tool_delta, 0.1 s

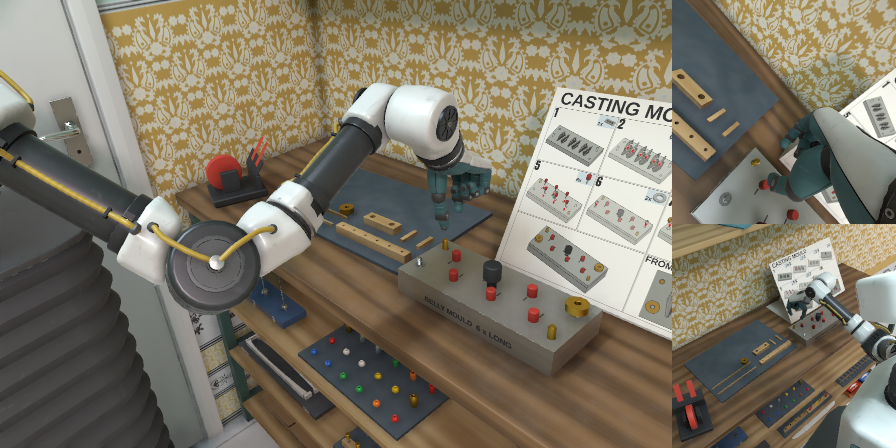R 141 407 741, 3 100 2, 58 -3 82, 23, tips 14 20 124, 15 73 125, 7 44 74, -10 40 66, -22 39 60. Base. Camera 522, -5 48 87, 99 10 0

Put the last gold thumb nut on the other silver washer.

R549517500500501474501t500500500i500500500m500500500r500500500l500500500 B500500500
